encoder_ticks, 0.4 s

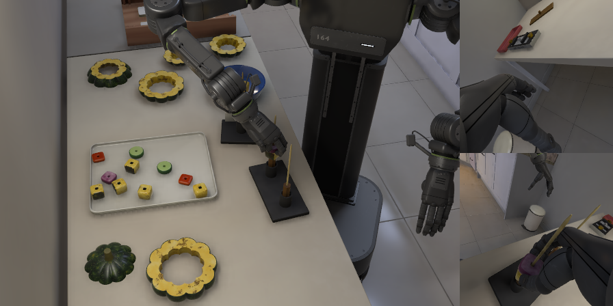R joints 82 58 -97 115 104 -45 -10, 421 -113 913, -26 14 -96, 47 88 0, 32, tips 16 16 104, 21 61 105, 6 60 104, -9 36 47, -18 36 43. L joints 51 65 -64 119 42 -66 57, 502 260 886, 0 0 -100, -100 0 0, 81, tips 13 10 103, 18 -89 104, 3 -90 105, -11 -90 102, -24 -88 86. Torso joints 705. Base. Camera 1397 91 1850, -68 -22 -70, -31 95 0
2983,2712,946,3359,3228,1541,1936,32,16,16,104,21,61,105,6,60,104,-9,36,47,-18,36,43,2633,2793,1317,3403,2521,1294,2699,81,13,10,103,18,-89,104,3,-90,105,-11,-90,102,-24,-88,86,705,0,0,2048

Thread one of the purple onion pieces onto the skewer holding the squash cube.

2989,2747,973,3322,3278,1508,1884,47,13,10,104,20,68,105,6,69,105,-9,35,53,-17,33,47,2633,2793,1316,3403,2520,1294,2700,81,13,10,103,18,-89,104,3,-90,105,-11,-90,102,-24,-88,86,705,0,0,2048
